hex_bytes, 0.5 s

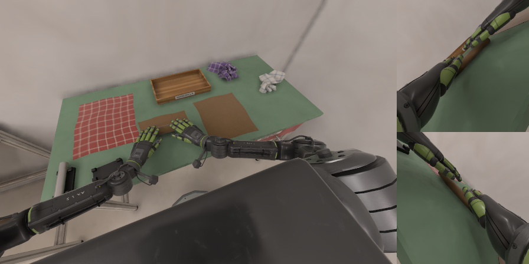R -68 586 323, -36 88 30, -68 -47 57, 30, tips 55 104 75, 27 143 97, 5 154 102, -18 145 97, -40 123 85. L -213 587 268, 8 89 46, -15 46 -87, 29, tips 55 -104 74, 27 -143 97, 4 -153 102, -18 -144 98, -40 -123 85. Base. Head -20 58. Camera 1428, 0 85 53, 100 0 0

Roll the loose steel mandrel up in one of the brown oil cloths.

8027D1846800800800B21800800800800800800800800800800800800800800800802831840800800800B18800800800800800800800800800800800800800800800800800800800800
